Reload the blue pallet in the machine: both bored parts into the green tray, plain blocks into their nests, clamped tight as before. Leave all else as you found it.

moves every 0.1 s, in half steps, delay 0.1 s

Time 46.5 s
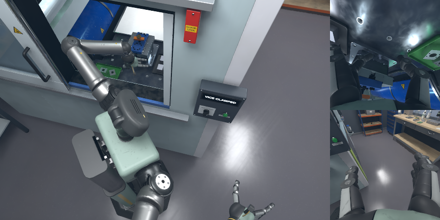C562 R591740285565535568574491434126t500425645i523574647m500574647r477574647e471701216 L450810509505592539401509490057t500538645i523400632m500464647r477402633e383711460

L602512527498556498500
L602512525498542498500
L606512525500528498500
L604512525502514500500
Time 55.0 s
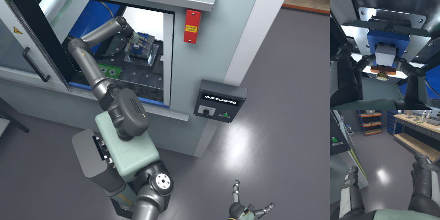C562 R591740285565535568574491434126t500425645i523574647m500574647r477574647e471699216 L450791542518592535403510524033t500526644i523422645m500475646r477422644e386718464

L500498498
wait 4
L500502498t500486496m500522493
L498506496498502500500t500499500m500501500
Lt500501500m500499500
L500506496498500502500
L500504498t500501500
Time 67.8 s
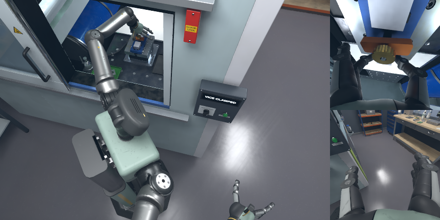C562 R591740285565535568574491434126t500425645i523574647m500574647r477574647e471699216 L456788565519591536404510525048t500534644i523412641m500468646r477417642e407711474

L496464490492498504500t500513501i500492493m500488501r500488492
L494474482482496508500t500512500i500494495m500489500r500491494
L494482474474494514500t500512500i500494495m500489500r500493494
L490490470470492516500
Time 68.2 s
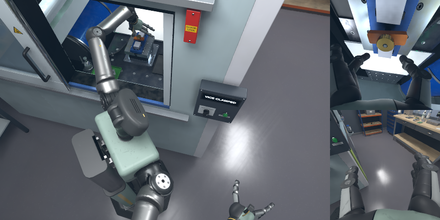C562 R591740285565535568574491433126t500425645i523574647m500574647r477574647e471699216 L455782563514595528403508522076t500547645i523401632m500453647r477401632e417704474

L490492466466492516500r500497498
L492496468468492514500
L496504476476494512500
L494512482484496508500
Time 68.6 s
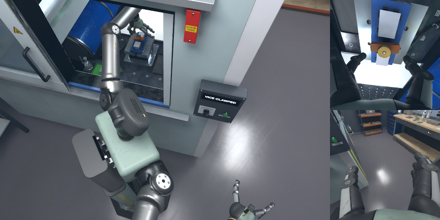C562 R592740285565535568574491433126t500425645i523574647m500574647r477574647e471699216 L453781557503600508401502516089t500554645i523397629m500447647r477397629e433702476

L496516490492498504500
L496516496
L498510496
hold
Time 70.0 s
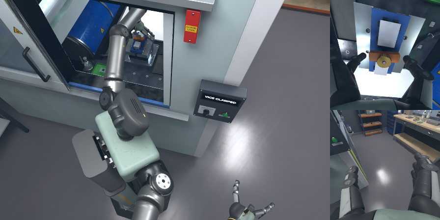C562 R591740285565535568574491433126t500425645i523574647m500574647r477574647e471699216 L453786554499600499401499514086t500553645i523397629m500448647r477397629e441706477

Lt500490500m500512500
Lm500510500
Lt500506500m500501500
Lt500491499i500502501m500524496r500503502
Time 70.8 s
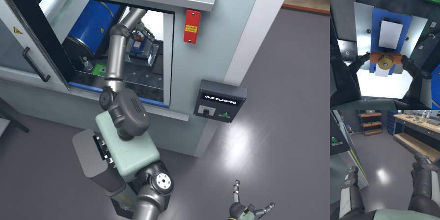C562 R592740285565535568574491434126t500425645i523574647m500574647r477574647e471699216 L454787554499600499401499514067t500545645i523402633m500460646r477403633e441706477

L498494498500474500500t500458487i500506505m500559471r500507505
L498492498500460500500t500459488i500507505m500558472r500507504
L498492498500448502500t500461489m500557474r500507504e506502500
L498494498502442502500t500462490m500556475r500507504e502494498
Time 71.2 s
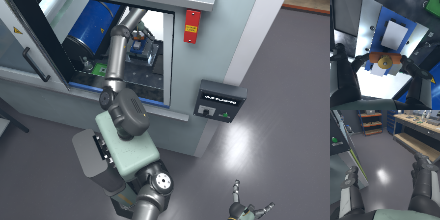C562 R591740285565535568574491434126t500425645i523574647m500574647r477574647e470699216 L454787554499600499400499490066t500544645i523409639m500460646r477411639e442708478

L498492498502442500500i500503502r500507504
L498492496500454500500t500463490i500503502m500555476r500507504
L498494498500468500500r500506503e502496498
L498492496500484500500
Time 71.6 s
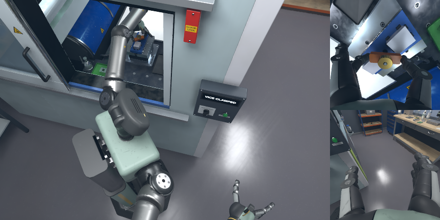C562 R591740285565535568574491434126t500425645i523574647m500574647r477574647e470699216 L454787554499600499411499454067t500544645i523413641m500460646r477418644e442708478

L496492496500494500500
hold
hold
L498496496
hold
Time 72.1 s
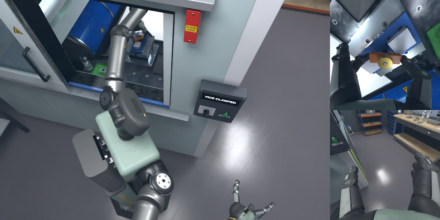C562 R592740285565535568574491434126t500425645i523574647m500574647r477574647e470699216 L454786554499600499414499449067t500544645i523414642m500460646r477421645e442707478

hold
hold
L498498496
hold
hold
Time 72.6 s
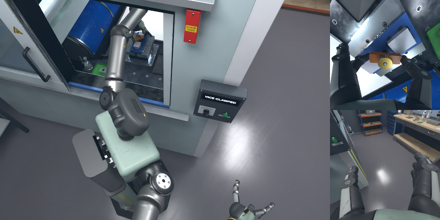C562 R591740285565535568574491434126t500425645i523574647m500574647r477574647e470699216 L454787554499600499414499449067t500544644i523414642m500460646r477421645e441707478

hold
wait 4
L498494498t500470494m500546484r500501500
L498492498t500488499m500519497
Lt500501500m500500501r500499500
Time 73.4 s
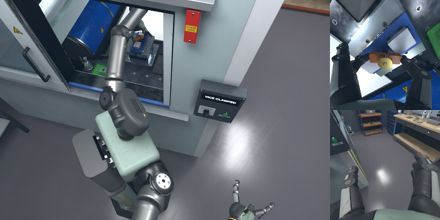C562 R591740285565535568574491434126t500425645i523574647m500574647r477574647e470699216 L454787554499600499414499449067t500544645i523414642m500460646r477422645e442707478

Lr500499500
Lt500501500m500500499
Lm500501499
L498494498t500502500m500499499
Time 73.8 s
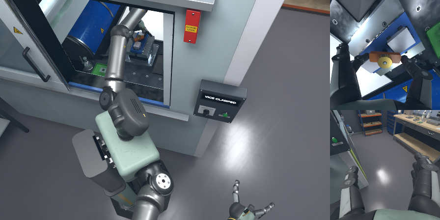C562 R591740285565535568574491434126t500425645i523574647m500574647r477574647e470699216 L454786554499600499414499449072t500546645i523414642m500457647r477421645e442707478

L498488498t500506500i500495497m500494500r500494497
L500480496t500510500i500492494m500491500r500486492
L500474496t500506500i500489492r500483489
L498482496t500502500i500490492m500496500r500484489
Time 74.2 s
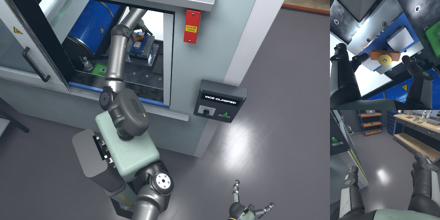C562 R591740285565535568574491434126t500425645i523574647m500574647r477574647e471699216 L454783554499600499414499449084t500552645i523409639m500451646r477413641e443706477

Li500491493r500489492
L498498498i500494495m500501500r500493494
hold
Li500498498
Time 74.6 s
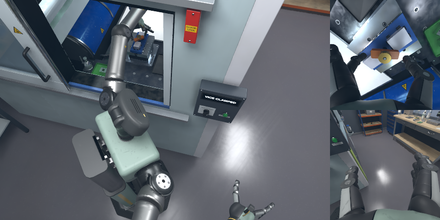C562 R591740285565535568574491434126t500425645i523574647m500574647r477574647e471699216 L454782554499600499414499449086t500552645i523398630m500449646r477400632e443706477

Lr500496496
Lr500496496
Li500498498r500496496
L498498498
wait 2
L498498498502520500500t500497500i500498498m500504500r500495496
L498498498502544500500t500493500m500508500
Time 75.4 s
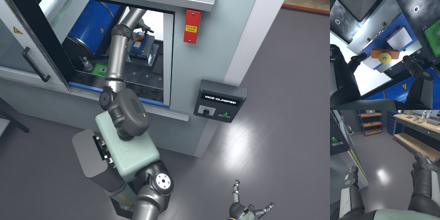C562 R591740285565535568574491434126t500425645i523574647m500574647r477574647e471699216 L454782554499600499413499451086t500553645i523399631m500449646r477402633e443705477

L498498496500570500500t500490500m500511500
L500498496500584500500t500490500m500512500
L500498496500576498500t500492500m500505500
L498498498500556500500t500494500m500505500
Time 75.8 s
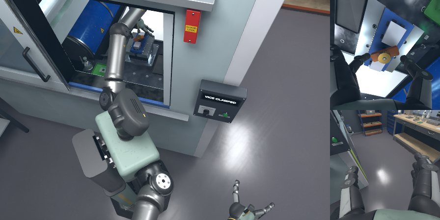C562 R591740285565535568574491434126t500425645i523574647m500574647r477574647e471699216 L454782554499600500400499495068t500545645i523400631m500459646r477399630e441702475

L498506498500528500500t500499500
L500516498500506500500t500494500i500499499m500517498r500501500
L500512498500488500500t500499500i500497498m500501500r500499499
L498504498500474500500t500496500m500504500
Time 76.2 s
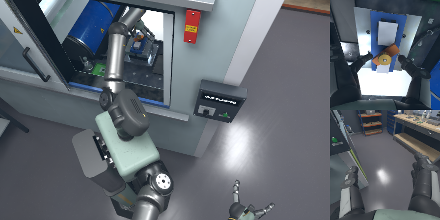C562 R591740285565535568574491434126t500425645i523574647m500574647r477574647e471699216 L454784554499600499402499521057t500540645i523400632m500466646r477399631e441701475

L498498498502460500500t500499500m500493501
L498496498502448500500r500496497
L500496498500442500500
L498498498500442500500r500498498
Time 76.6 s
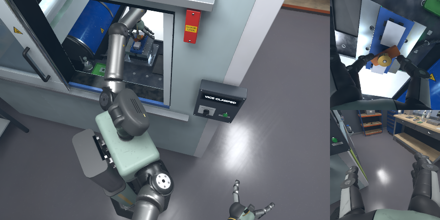C562 R591740285565535568574491434126t500425645i523574647m500574647r477574647e471699216 L454784554499600500400499492055t500538645i523398629m500466646r477399631e440703476

L498500498500442500500
L498498498500446500500
L498498498500454500500
L500498496500466500500
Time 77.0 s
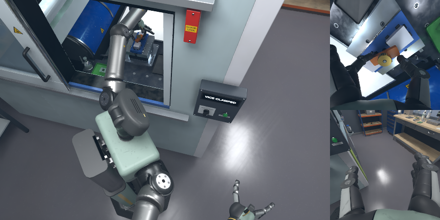C562 R591740285565535568574491434126t500425645i523574647m500574647r477574647e471699216 L454784554499600499413499451056t500538645i523398629m500464647r477397629e442706477

L498498496500476500500
L498498498500484500500e498496498
L498498498500490500500
L500496498502500500500
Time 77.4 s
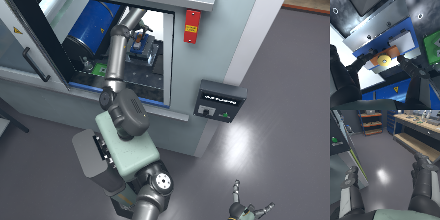C562 R591740285565535568574491434126t500425645i523574647m500574647r477574647e471699216 L453785554499600499425499433057t500538645i523397629m500464647r477397629e442706477

L500494498502514500500
L498492498500524500500
L500486498500524500500
L500484498500520500500
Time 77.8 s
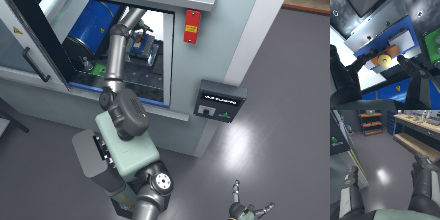C562 R591740285565535568574491434126t500425645i523574647m500574647r477574647e471699216 L454784554499600500420499440057t500538645i523397629m500464647r477397629e441705477

L500488496500514500500
hold
hold
hold
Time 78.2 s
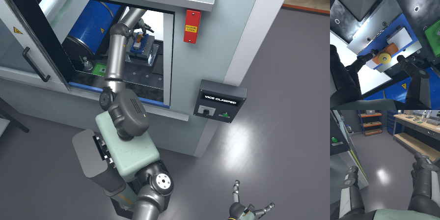C562 R591740285565535568574491434126t500425645i523574647m500574647r477574647e471699216 L454782554499600500414499449057t500538645i523397629m500464647r477397629e442703476

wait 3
L498496498t500497500m500503500
L500496500500502498500t500493500m500507500
Lt500490500m500510500
L498498498500500500500t500488500m500512500
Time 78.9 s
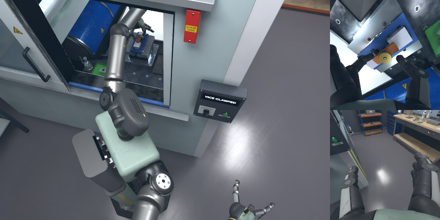C562 R591740285565535568574491434126t500425645i523574647m500574647r477574647e471699216 L454782554499600500414499450050t500535645i523397629m500467647r477397629e442704476

Lt500488500m500512500
Lm500508500
Lt500490497i500502502m500515495r500502502
Lt500478491i500506505m500534483r500506505
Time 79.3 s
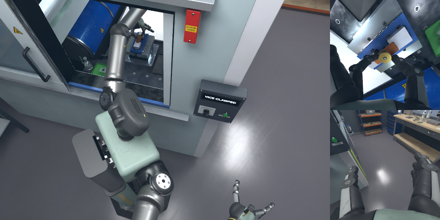C562 R591740285565535568574491434126t500425645i523574647m500574647r477574647e471699216 L454782554499600500414499449027t500524645i523398629m500478647r477397629e442704476

Lt500466482m500549467
L498496496500502500500t500464480i500506505m500550464r500506505
L498496496500516500500t500463479i500506505m500551463r500506505
L500496498500536500500i500507505r500506505
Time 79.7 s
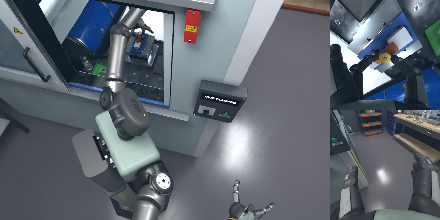C562 R591740285565535568574491434126t500425645i523574647m500574647r477574647e470699216 L454782554499600499413499452024t500522644i523404634m500480646r477403634e442704476

L500496496500564500500i500507505r500507505
L500496496500590500500i500507504
L498496496500604498500i500507504
L498496496500604498500i500506504r500503502
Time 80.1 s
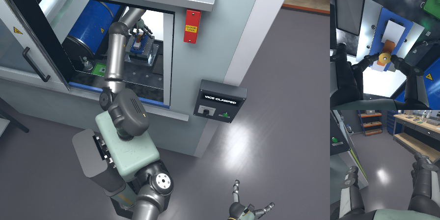C562 R591740285565535568574491434126t500425645i523574647m500574647r477574647e470699216 L454782554499600499400499505023t500521644i523412640m500480646r477411640e441700475

L500496496500604500500i500507504r500504502
L500496496500606500500
L500496496500604500500i500502501
L498496496500604498500i500501500r500504502
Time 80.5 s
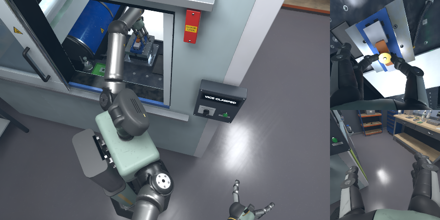C562 R591740285565535568574491434126t500425645i523574647m500574647r477574647e470699216 L454782554499600499434500575023t500521644i523419644m500480646r477415642e441696473

L498496496502604498500
L498496496502602498500i500501500r500504502
L498496496500602500500i500502501r500503502
L500496496500604500500
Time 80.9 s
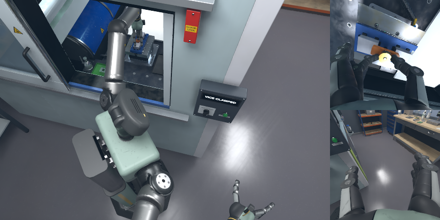C562 R591740285565535568574491434126t500425645i523574647m500574647r477574647e470699216 L454782554499600500507500600023t500521644i523420644m500480646r477418644e442693471

L500496496500604498500
L498496496500604498500
L498496496502604498500i500501500r500499499
L498496496502606498500
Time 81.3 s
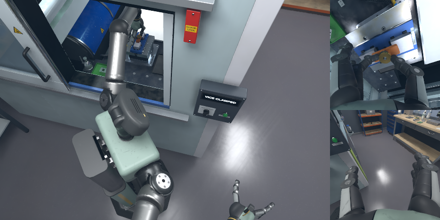C562 R591740285565535568574491434126t500425645i523574647m500574647r477574647e471699216 L454782554499600499576501565023t500521644i523421645m500480646r477420645e444692470

L498496496500606500500
L498496496500604500500r500501500
L498496496500598498500
L498494496500588498500r500503501
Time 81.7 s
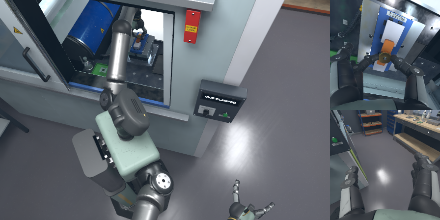C562 R591740285565535568574491434126t500425645i523574647m500574647r477574647e470699216 L454782554499600500600501490023t500521644i523422645m500480646r477420644e447693470

L498494496500576498500
L498496496500570498500
L498496496500558498500
L498494496500546500500
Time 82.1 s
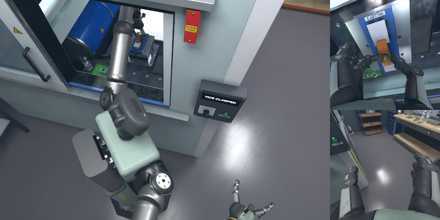C562 R591740285565535568574491434126t500425645i523574647m500574647r477574647e470699216 L454782554499600499579500439023t500521644i523422645m500480646r477422645e448695471

L498494496500530500500
L498496496500496500500
hold
hold
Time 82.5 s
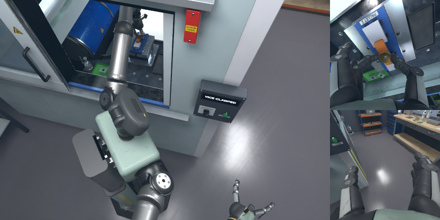C562 R591740285565535568574491434126t500425645i523574647m500574647r477574647e470699216 L454782554499600499572501431023t500521644i523422645m500480646r477422645e449696472

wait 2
Lt500469484m500546471
Lt500486495m500522491
Lt500501500m500501500
L500494498m500499500
L498476498t500501500
L494454498502500498500
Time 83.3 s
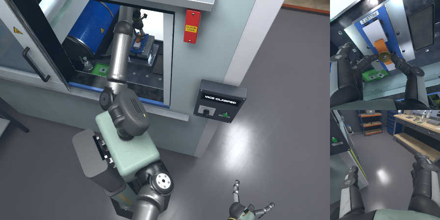C562 R591740285565535568574491434126t500425645i523574647m500574647r477574647e470699216 L454781554498600499572500431028t500523644i523422645m500477646r477422645e448696472

L484434500506500492500t500502500m500499500
L470428502510500486500t500507500i500488494m500494500r500488494
L454430506516500478500t500511501i500483491m500490501r500483491
L442436510518498472500t500513501i500482489m500487501r500481488
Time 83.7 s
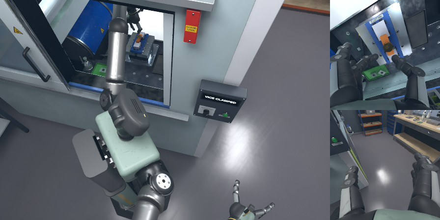C562 R592740285565535568574491434126t500425645i523574647m500574647r477574647e471699216 L449767555506600505572499430033t500526644i523417643m500475646r477417643e443689469

L438440510520498470500t500514500i500488492m500487500
L440444510520500472500t500513500i500492493m500487500r500492493
L452454508516500478500t500513500i500492493m500488500
L468468504510500484500t500511500m500490500
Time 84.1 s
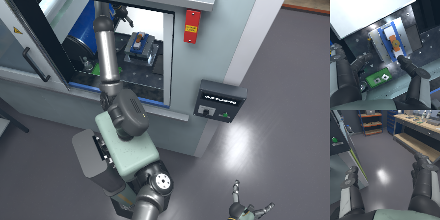C562 R591740285565535568574491434126t500425645i523574647m500574647r477574647e471699216 L437755558527594520571494430062t500541645i523403634m500460647r477404635e428681463

L484482502506500492500i500496496
L494492500t500504500i500496497r500495496
Lr500497498
Lr500497497
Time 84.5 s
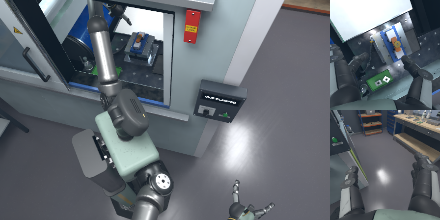C562 R591740285565535568574491434126t500425645i523574647m500574647r477574647e471699216 L434752558532592523571493430078t500549645i523399631m500453647r477401632e422681462

Li500499499r500497497
L498498498
hold
hold
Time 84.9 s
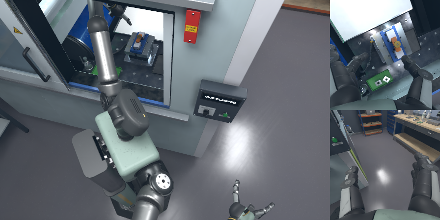C562 R591740285565535568574491434126t500425645i523574647m500574647r477574647e471699216 L434752558532592523571493430079t500549645i523397629m500453647r477398629e422681462

hold
hold
hold
hold
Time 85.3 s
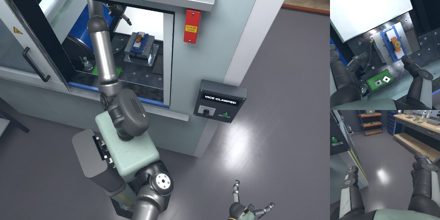C562 R591740285565535568574491434126t500425645i523574647m500574647r477574647e471699216 L434752559532592523571493430079t500549645i523398629m500453647r477397629e422681462

L500496498
hold
hold
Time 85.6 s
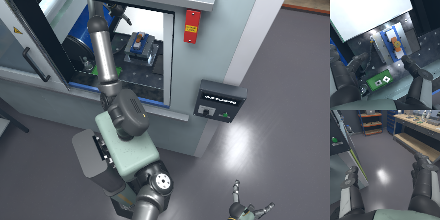C562 R591740285565535568574491434126t500425645i523574647m500574647r477574647e471699216 L434751559532592523571493430079t500549645i523398629m500453647r477397629e422681462

hold
hold
hold
hold
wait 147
done
